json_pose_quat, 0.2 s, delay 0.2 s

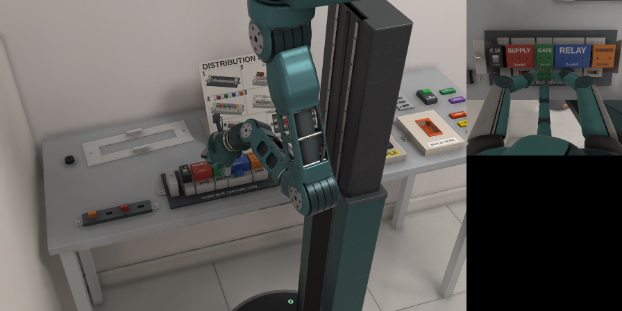R 154 -224 102, 0 -41 -91, -86 46 -21, 19, tips 0 -20 153, 17 10 152, -12 7 151. Base. Camera 458 966 1159, -21 -74 -64, -96 29 -2
{"arm": {"position": [0.154, -0.224, 0.102], "rotation": [0.106, 0.484, -0.849, 0.184], "gripper": 0.019, "thumb": [0.000, -0.020, 0.153], "index": [0.017, 0.010, 0.152], "middle": [-0.012, 0.007, 0.151]}, "base": [0.000, 0.000, 0.000]}

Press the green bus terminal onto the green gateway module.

{"arm": {"position": [0.156, -0.224, 0.093], "rotation": [0.107, 0.484, -0.849, 0.183], "gripper": 0.004, "thumb": [0.000, -0.015, 0.151], "index": [0.012, 0.008, 0.150], "middle": [-0.012, 0.006, 0.151]}}
